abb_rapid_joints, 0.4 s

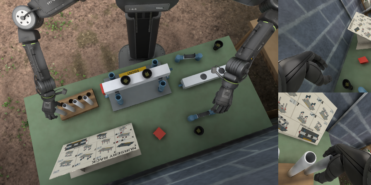R joints 58 72 -94 79 50 -24 53, 509 -499 147, 0 0 -100, 97 -26 0, 52, tips 13 6 105, 18 70 105, 3 71 105, -11 72 102, -22 71 93. L joints 88 73 -105 111 50 -28 42, 552 281 323, 24 -10 -97, -91 33 -26, 24, tips 13 -21 105, 17 -58 106, 4 -58 105, -10 -58 102, -23 -60 92. Torso joints 861. Base. Camera 700 -63 1215, -25 1 -97, 5 100 0
T_ROB_R: MoveAbsJ [58.3,72.2,-94.3,79.4,49.7,-24.1,53.3], vmax, fine, tool0;
T_ROB_R: g_MoveTo 51.8;
T_ROB_R: Set_thumb [13.0,5.9,104.9];
T_ROB_R: Set_index [17.5,69.6,105.3];
T_ROB_R: Set_middle [3.5,71.0,105.2];
T_ROB_R: Set_ring [-10.7,72.1,102.3];
T_ROB_R: Set_little [-22.4,71.1,92.8];
T_ROB_L: MoveAbsJ [88.2,72.9,-105.1,110.8,50.4,-27.6,42.0], vmax, fine, tool0;
T_ROB_L: g_MoveTo 24.3;
T_ROB_L: Set_thumb [12.7,-21.0,104.7];
T_ROB_L: Set_index [17.3,-57.8,105.7];
T_ROB_L: Set_middle [3.6,-57.9,105.0];
T_ROB_L: Set_ring [-10.4,-58.2,101.9];
T_ROB_L: Set_little [-23.1,-60.3,91.9];
Set_torso [861.4];
Set_base [0.0,0.0,0.0];

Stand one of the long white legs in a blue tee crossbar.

T_ROB_R: MoveAbsJ [57.9,71.9,-94.2,79.1,49.0,-23.8,54.0], vmax, fine, tool0;
T_ROB_R: g_MoveTo 50.3;
T_ROB_R: Set_thumb [13.0,9.4,104.1];
T_ROB_R: Set_index [17.7,67.6,105.3];
T_ROB_R: Set_middle [3.3,68.6,105.2];
T_ROB_R: Set_ring [-10.8,69.5,102.3];
T_ROB_R: Set_little [-22.9,72.2,92.2];
T_ROB_L: g_MoveTo 24.6;
T_ROB_L: Set_thumb [12.9,-20.9,104.7];
T_ROB_L: Set_index [17.2,-58.0,105.7];
T_ROB_L: Set_ring [-10.5,-58.5,102.6];
T_ROB_L: Set_little [-23.0,-60.7,91.9];
Set_base [0.0,0.1,0.0];
